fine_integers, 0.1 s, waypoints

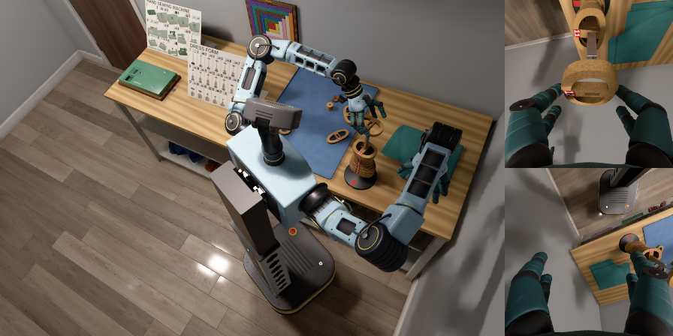R 332 -343 491, 0 0 -100, 0 100 0, 112, tips 19 -66 131, 19 66 131, -19 66 131, -19 -66 131. L 433 -59 402, 11 -57 -81, 98 19 -1, 66, tips 17 42 131, 19 -41 131, -19 -50 131, -19 50 131. Base. Camera -243 -554 1504, 19 49 -85, 79 -59 -16
33235,-34268,49104,21,-31395,-41,11170,1858,-6586,13115,1857,6572,13120,-1857,6572,13120,-1857,-6571,13121,43345,-5931,40161,16603,20162,-5420,6636,1748,4175,13102,1857,-4082,13104,-1857,-5021,13114,-1857,5033,13112,0,0,0

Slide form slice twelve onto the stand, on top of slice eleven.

33256,-34257,49100,21,-31402,-25,11170,1858,-6583,13117,1857,6567,13123,-1857,6567,13123,-1857,-6567,13123,43340,-5988,36905,16803,20013,-5474,5227,1762,2951,13004,1857,-2068,12884,-1857,-4965,13114,-1857,5032,13113,2,1,3
